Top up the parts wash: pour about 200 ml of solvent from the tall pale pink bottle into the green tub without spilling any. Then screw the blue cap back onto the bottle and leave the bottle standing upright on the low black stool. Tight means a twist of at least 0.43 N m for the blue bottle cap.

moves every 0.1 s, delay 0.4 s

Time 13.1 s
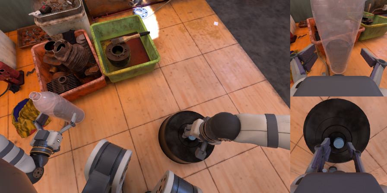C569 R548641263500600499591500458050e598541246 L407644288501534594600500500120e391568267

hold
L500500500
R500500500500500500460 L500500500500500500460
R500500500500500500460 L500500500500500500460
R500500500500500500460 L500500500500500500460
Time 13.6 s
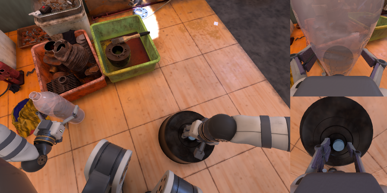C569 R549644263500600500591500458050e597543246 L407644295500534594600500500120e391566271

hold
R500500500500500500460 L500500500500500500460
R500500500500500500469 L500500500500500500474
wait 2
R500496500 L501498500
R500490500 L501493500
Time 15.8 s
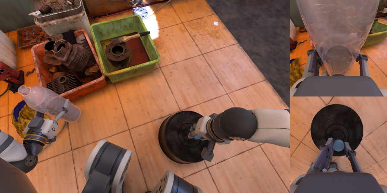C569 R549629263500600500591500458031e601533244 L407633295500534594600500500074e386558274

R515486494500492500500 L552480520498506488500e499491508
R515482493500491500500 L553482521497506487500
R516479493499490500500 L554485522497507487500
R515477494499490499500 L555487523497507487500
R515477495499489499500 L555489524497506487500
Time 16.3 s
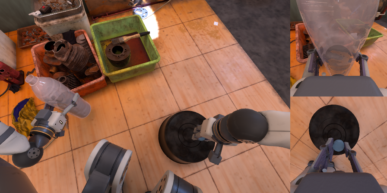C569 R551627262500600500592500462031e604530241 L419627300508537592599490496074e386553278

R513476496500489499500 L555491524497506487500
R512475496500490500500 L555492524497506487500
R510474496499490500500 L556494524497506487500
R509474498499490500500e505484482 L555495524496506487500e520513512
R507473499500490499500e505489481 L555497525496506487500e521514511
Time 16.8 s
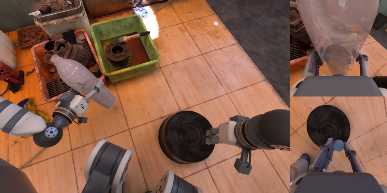C569 R560616258500600500598500479031e609519233 L448620312526539588594467487074e388552283

R507472499500490499500e505494480 L555497525496507487500
R505472500499489500500e505497481 L554498525496507487500
R505472501499489500500e504499483 L554499525496506487500
R504472501500490500500e503498484 L554500526496506487500
R503472501500490500500e502500487 L554500527496506487500
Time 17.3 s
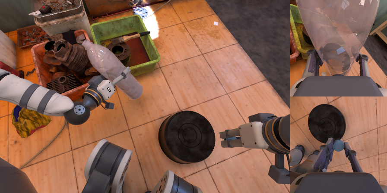C569 R564604257500600500600500495031e612510224 L473618324541536584584450481075e397559290

R503472501500490500500e501501489 L553500527495506487500
R503471501499489500500e502501490 L553500527495506487500
R503472501500490499500e502500491 L551501528495506488500
R502472501500490499500e501499494 L549501528495506488500
R502471501499490500500e501501496 L545501526494505486500
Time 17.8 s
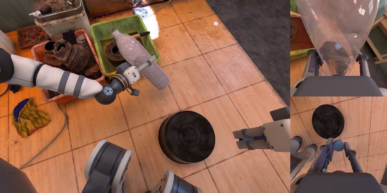C569 R567588257500600500599500515031e615509214 L502618338558529577568431475075e412566296

R503471501499489500500e501500496 L537504520493504486500
R504472501499490500500e501501497 L529508514492502485500
R504472502500490500500e500498498 L521511508491501485500
R503474501500491500500e500500500 L515513502491500485500
R503476501500491500500e500502502 L509513499491500486500
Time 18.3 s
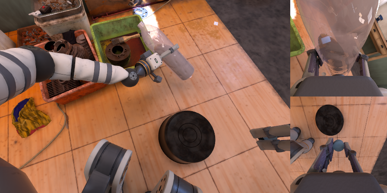C569 R568574257500600500594500533031e615509210 L527619352570519568548416474075e432571300

R504481500499493500500e501503501 L506513497492500488500
R504485500499494500500e500500501 L504510498493500490500
R503490500e501501500 L504508498494500492500
R501494500500498499500e500501503 L503505499495499493500
R501497500e500501502 L502504499496499494500
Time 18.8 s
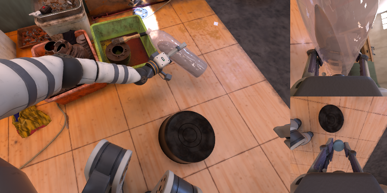C569 R570560258500600501587500549031e615509208 L537625356576509565525404484075e448575297

Re500501502 L501502500496500494500
hold
L500499500
L500499500499499499500
hold
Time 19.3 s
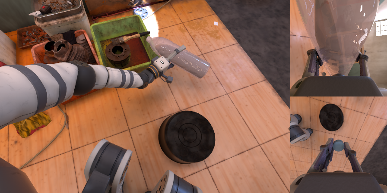C569 R571555258501600500584500554031e615510209 L539629355576504564512401493075e456577293

hold
hold
L500499500
hold
hold
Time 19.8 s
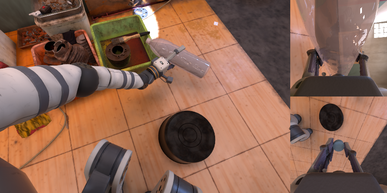C569 R571555258501600500584500554031e616510209 L539630355576504564508400496075e458577292

hold
hold
hold
hold
L500498500499500498500
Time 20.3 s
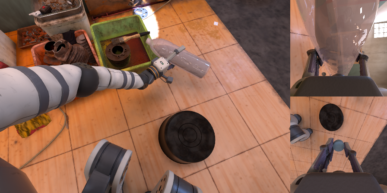C569 R571555258501600500584500554031e616510209 L539630355576504564509400495075e458577292

L501497500499500497500
L501497500
hold
hold
hold
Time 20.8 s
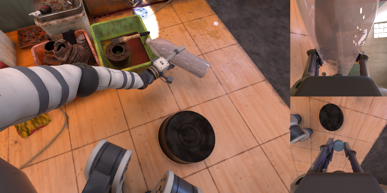C569 R571555258501600500584500554031e616510209 L539630355576503564508400496075e458577292

hold
hold
hold
hold
hold
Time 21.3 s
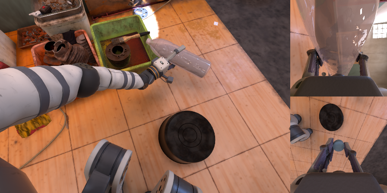C569 R571555258501600500584500554031e616510209 L539630355577502564506400496075e458577292

hold
L500498500499500499500
L500497500498500497500
L500495500498500496500
L501495500498500496500
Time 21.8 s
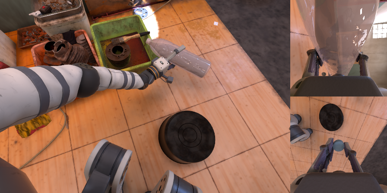C569 R571555258501600500584500554031e616510209 L539630355577502564506400496075e458577292

L500495500498500497500
L500496500498500497500
hold
hold
hold
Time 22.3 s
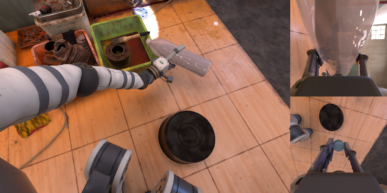C569 R571555258501600500584500554031e616510209 L539628355577501564503400498075e458577292

hold
hold
hold
hold
hold
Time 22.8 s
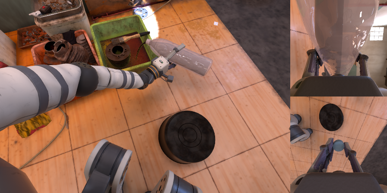C569 R571555258501600500584500554031e616510209 L539628355577500564501400500075e458577293

hold
hold
hold
hold
hold
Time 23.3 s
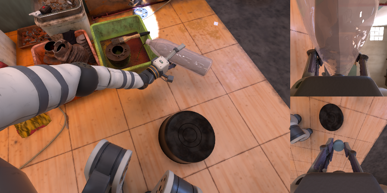C569 R571555258501600500584500554031e616510209 L539628355577500564501400500075e458577293

hold
hold
hold
hold
hold
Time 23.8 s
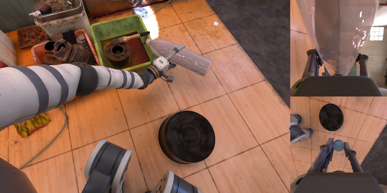C569 R571555258501600500584500554031e616510209 L539628355577500564501400500075e458577293

hold
hold
hold
hold
hold
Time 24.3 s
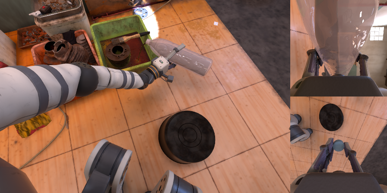C569 R571555258501600500584500554031e616510209 L539628355577500564501400500075e457577293

hold
hold
hold
hold
hold
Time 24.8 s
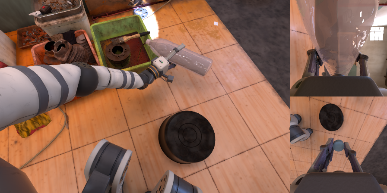C569 R571555258501600500584500554031e616510209 L539628355577500564501400500075e457577293

L500498500501501502500
L499498500503501504500
L498497501505500509500
L497495502507499513500
L496491503509500515500
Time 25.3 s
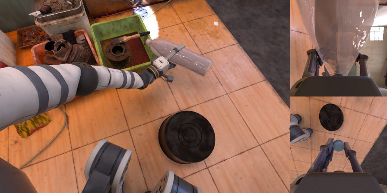C569 R571555258501600500584500554031e616510209 L539628355577500564501400500075e457577293

L494487502510501515500e475496508
L494484500510502515500e474496507
L495481496510503515500e473496506
L498479488512504513500e477494506
L502478478513507511500e480494505
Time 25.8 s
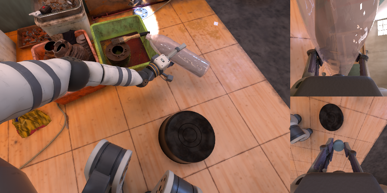C569 R571555258501600500584500554031e616510209 L538627355576507565516402492075e450575296

L506479468513509508500
L509480461513511508500
L510481457513512508500
L511481456514512507500
L511482454514512507500
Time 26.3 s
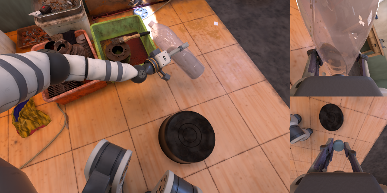C569 R571555258501600500584500554031e616510209 L536618351576516563543415470075e438572299

L511483454513512507500
L511484454513513508500
L510485454513513508500e501495505
L510486454513513508500e503496504
L510487453513513508500e507496505
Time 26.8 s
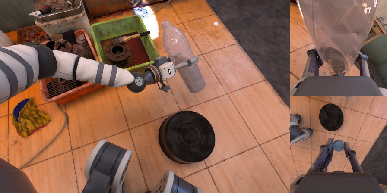C569 R571555258501600500584500554031e616510209 L541609331584516552548433443075e432569302

L510489453513513508500e512495506
L509492452513513508500e515495506
L509494451513513508500
L508496452513512508500
L508499452513512508500
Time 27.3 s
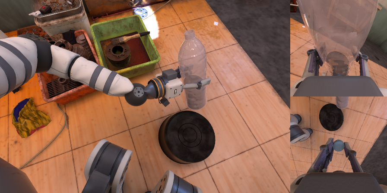C569 R571555258501600500584500554031e616510209 L545603308590521538543456421074e433566304

L506503452512512508500
L505507454511512508500
L504509457510510507500e524507493
L503509467506507504500
L502507477503504502500
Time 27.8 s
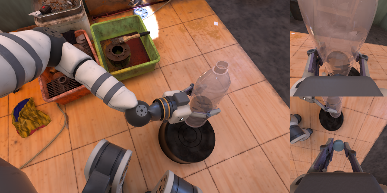C569 R571555258501600500584499554031e615510209 L549601285593528525530483406074e443564307

L501504489
hold
hold
hold
hold
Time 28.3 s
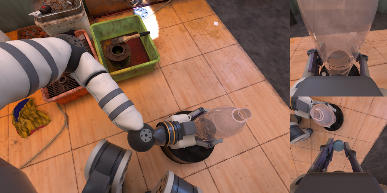C569 R571555258501600500584500554031e615510209 L551605266593534516517499401074e453567304

hold
hold
hold
hold
L499501500
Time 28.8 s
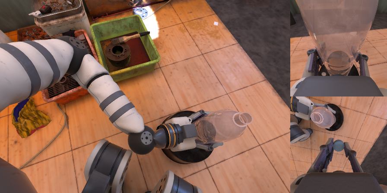C569 R571555258501600500584500554031e615510209 L551605265593534516517500401074e453567304

R499500500 L499505500
R494501502 L499509500
R488502505 L500512499
R478505510 L500512500
R468508515 L500509500
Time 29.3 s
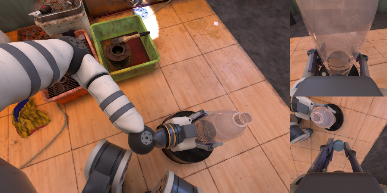C569 R571555258501600500584500554031e615510209 L551605265593534516517500401074e453567304

R460509519 L499505500
R457509520 L499502499
R460508518
R467507515
R477505511
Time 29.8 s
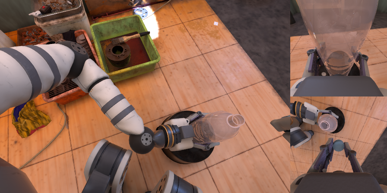C569 R565557261501600500584499554031e613508219 L551611265593534516517500401074e453569302

R485503507
R493502503
hold
R500500500500500501500
hold
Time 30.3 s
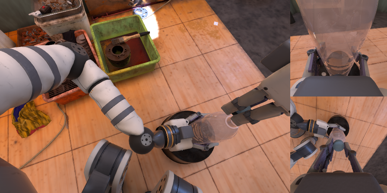C569 R546561269501600499584499554031e605506238 L551612265593534516517500401074e453570302

hold
hold
hold
hold
hold
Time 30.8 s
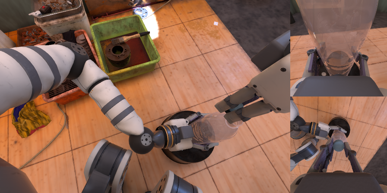C569 R544561270500600500584500554031e604506240 L551612265593534516517500401074e453570302

hold
R504496499
R509492496
R518488491
R527487487
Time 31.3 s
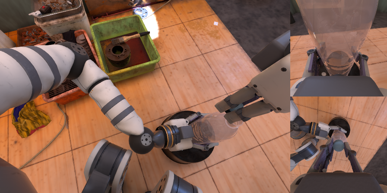C569 R544561270500600500584500554031e604506240 L551612265593534516517500401074e453570302

R537489483 L500496500
R542493481 L500491502
R542496480 L500482511498498499500
R538498482 L499477522496496497500
R529499486 L497477533494494495500e481489510
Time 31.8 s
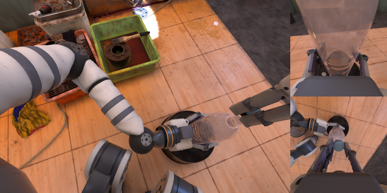C569 R550557267500600500584500554031e608505232 L551612265593534516517500401074e453570302

R519500491 L497480539492492493500
R509500496 L495487544490490492500
L494492547488489491500
L493498548487488491500
L492501548486487491500
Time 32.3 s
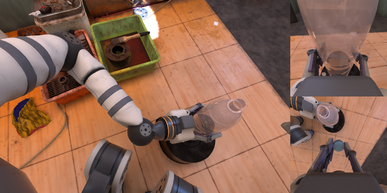C569 R569555259499600500584501554031e615509210 L550604273593533518521494402074e449565306

L492504547487487491500e481507493
L491506548487487491500e483508491
L491508547487488491500
L491509547486488491500
L490511546486487491500
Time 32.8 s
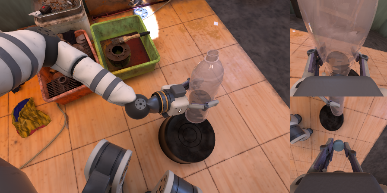C569 R571555258500600500584500554031e616510208 L548601295593523529535469411075e437564307

L490513546486487491500
L490514545486487490500
L490514545486487490500
L490515544485487491500
L490515543485488491500
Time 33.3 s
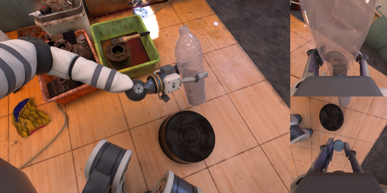C569 R571555258500600500584500554031e616510208 L543605319589517543544444430075e432567303

L491517542485488490500
L492518539486489489500
L495518530486491489500e518510494
L498518523487493488500
L502517513488495487500
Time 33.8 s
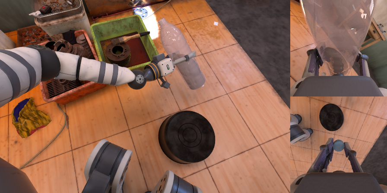C569 R571555258500600500584500554031e616510208 L539613341581515557545423455075e434571300

L504516505489497486500
L506514499490499487500
L506512498492499488500
L505510498493499489500
L503508498494500491500
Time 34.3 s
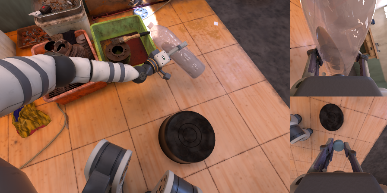C569 R571555258500600500584500554031e616510208 L536622355575512565533408479075e443575297

L502505499495500493500
L502502499496500494500
L502500499497500495500
L501499500498500496500
L501498500498500497500
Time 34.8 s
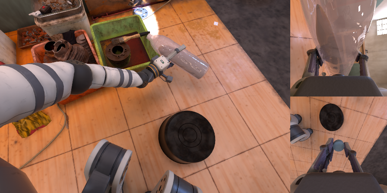C569 R571555258500600500584500554031e616510208 L538629355576506564514401492075e454577294

hold
L500499500499500498500
hold
L500499500
hold
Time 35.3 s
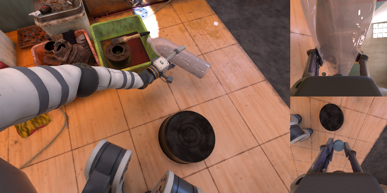C569 R571555258500600500584500554031e616510208 L539629355577503564507400496075e458577292

hold
hold
hold
hold
hold
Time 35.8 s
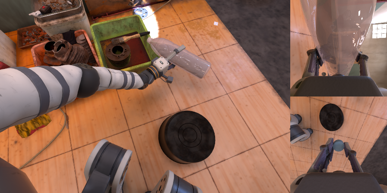C569 R571555258500600500584500554031e616510208 L539629355577502564505400497075e458577292

hold
hold
hold
L500497500499500499500
L500496500498500497500
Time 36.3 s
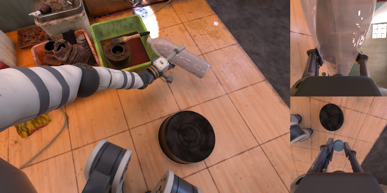C569 R571555258500600500584500554031e616510208 L539629355577502564506400497075e458577292

L500494500497500495500
L501494499497500495500
L500494500498500495500
L500496500498500496500
hold
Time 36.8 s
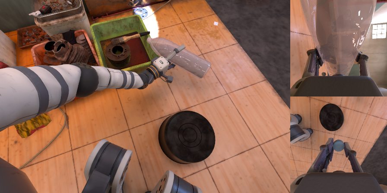C569 R571555258500600500584500554031e616510208 L539629355577502564504400498075e458577292

hold
L500499500
hold
hold
hold
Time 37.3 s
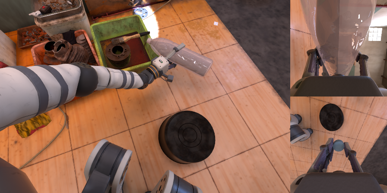C569 R571555258500600500584500554031e616510208 L539627354577499564498400501075e457577293

hold
hold
L500499500501500502500
L499499501503500505500
L498498501505500509500
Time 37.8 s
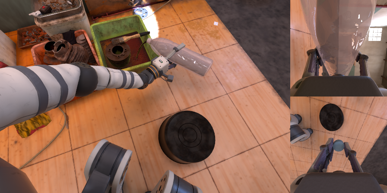C569 R571555258500600500584500554031e616510208 L539627354577499564498400501075e457577293

L497497502508500513500
L496494502509500516500e478498507
L495490502510500516500e475499505
L494486501510501516500
L495483498511502515500
